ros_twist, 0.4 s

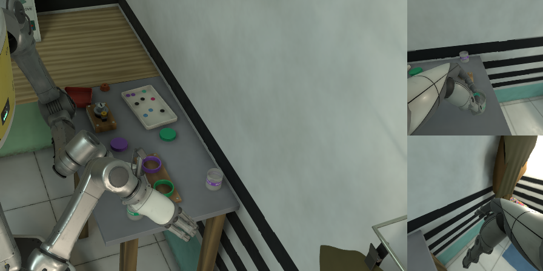R 570 -242 1014, 32 38 -87, 77 -64 0, 104, tips 9 -10 133, 25 112 135, 7 113 135, -11 113 131. L 475 -65 861, 25 -43 -87, -87 -50 0, 2, tips 18 -38 123, 19 -63 125, 7 -48 69, -11 -45 62. Camera 454 -1177 2162, 12 73 -67, 99 -6 12

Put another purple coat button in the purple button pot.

right_twist: {linear: {x: 0.000, y: 0.000, z: 0.000}, angular: {x: 0.00, y: 0.00, z: 0.00}}
right_gripper: {position: 0.104}
right_thumb: {thumb_x: 0.000, thumb_y: 0.000, thumb_z: 0.000}
right_index: {index_x: 0.000, index_y: 0.000, index_z: 0.000}
right_middle: {middle_x: 0.000, middle_y: 0.000, middle_z: 0.000}
right_ring: {ring_x: 0.000, ring_y: 0.000, ring_z: 0.000}
left_twist: {linear: {x: 0.000, y: 0.000, z: 0.000}, angular: {x: 0.00, y: 0.00, z: 0.00}}
left_gripper: {position: 0.006}
left_thumb: {thumb_x: -0.001, thumb_y: 0.006, thumb_z: 0.000}
left_index: {index_x: -0.001, index_y: -0.007, index_z: 0.000}
left_middle: {middle_x: 0.000, middle_y: 0.003, middle_z: 0.015}
left_ring: {ring_x: 0.000, ring_y: 0.003, ring_z: 0.012}
